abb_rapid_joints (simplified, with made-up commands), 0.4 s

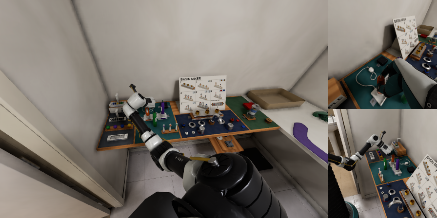R joints 37 9 76 -34 -85 103, 608 -422 137, 55 -11 -83, -19 -98 0, 12, tips 15 29 124, 15 65 125, 7 45 63, -10 43 56, -22 42 51. Torso joints 376. Base. Head -44 39. Camera 64 -63 636, 55 -54 -64, -69 -72 1
MoveAbsJ [37.1,8.8,75.8,-34.2,-85.2,103.5], v10, fine, tool0;
g_MoveTo 11.5;
Set_thumb [14.5,28.5,123.9];
Set_index [15.4,65.1,125.4];
Set_middle [6.8,44.9,63.1];
Set_ring [-10.0,43.4,55.7];
Set_little [-21.8,41.9,51.1];
Set_torso [376.0];
Set_base [0.0,0.0,0.0];
Set_head [-44.0,39.0];

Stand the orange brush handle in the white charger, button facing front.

MoveAbsJ [37.2,8.8,76.1,-34.1,-85.5,103.3], v10, fine, tool0;
g_MoveTo 17.5;
Set_thumb [15.5,23.3,123.9];
Set_index [15.4,70.4,125.3];
Set_middle [6.8,42.9,70.2];
Set_ring [-10.0,41.4,59.7];
Set_little [-21.9,40.9,54.2];
Set_head [-43.8,38.9];
